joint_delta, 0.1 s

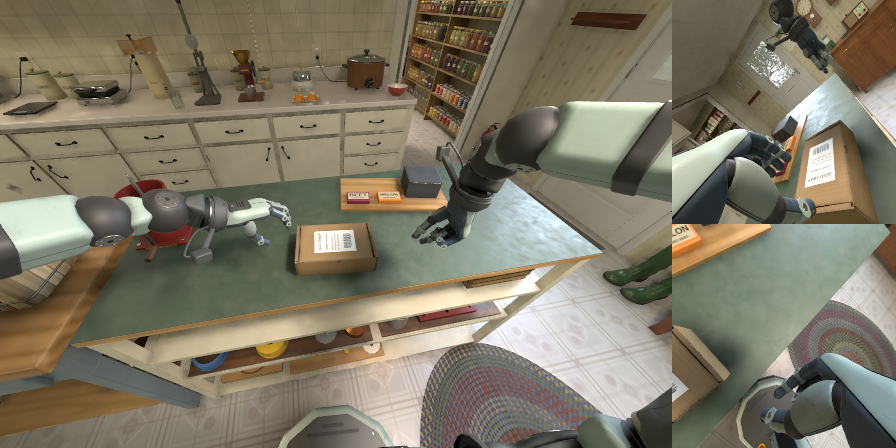R joints 164 31 25 110 48 -52 67, 431 -211 194, 3 70 -71, -1 -71 -70, 7, tips 13 25 105, 13 53 105, 5 37 62, -8 34 55. L joints 150 43 25 116 -6 -19 -63, 481 97 182, 12 -37 -92, -47 80 -38, 45, tips 13 -10 105, 18 -68 106, 3 -68 105, -11 -68 102. Torso joints 669. Base. Camera 135 -7 545, 70 -6 -71, -8 -100 0

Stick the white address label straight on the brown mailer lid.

done
